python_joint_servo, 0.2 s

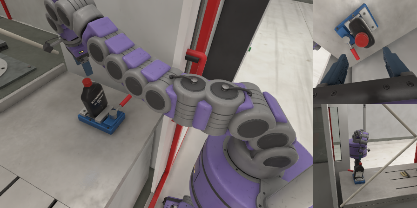R joints -20 31 15 -8 -12 40 99, 733 -85 1242, 0 -21 -98, 91 -41 9, 75. Torso joints 317. Base. Camera 214 417 1697, 24 -68 -69, -91 -41 9
arm.servo_j([-0.344, 0.534, 0.256, -0.146, -0.215, 0.691, 1.726])
arm.gripper.move(0.075)
torso.move(0.317)
base.move(0.000, 0.000, 0.000)

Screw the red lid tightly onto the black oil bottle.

arm.servo_j([-0.359, 0.543, 0.269, -0.153, -0.198, 0.692, 1.724])
torso.move(0.342)
